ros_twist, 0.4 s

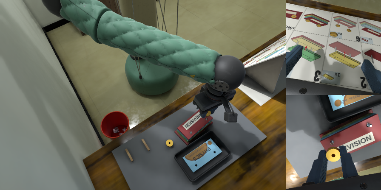R 866 -263 95, 0 0 -100, -10 -99 0, 24. L 806 194 246, 0 0 -100, 0 100 0, 110. Base. Camera 1019 -543 654, -51 20 -84, 50 86 -10

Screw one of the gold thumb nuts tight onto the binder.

right_twist: {linear: {x: 0.015, y: -0.002, z: -0.014}, angular: {x: 0.00, y: 0.00, z: 0.00}}
right_gripper: {position: 0.016}
left_twist: {linear: {x: 0.000, y: 0.001, z: 0.000}, angular: {x: 0.00, y: 0.00, z: 0.00}}
left_gripper: {position: 0.110}
cmd_vel: {linear: {x: 0.000, y: 0.000}, angular: {z: 0.000}}
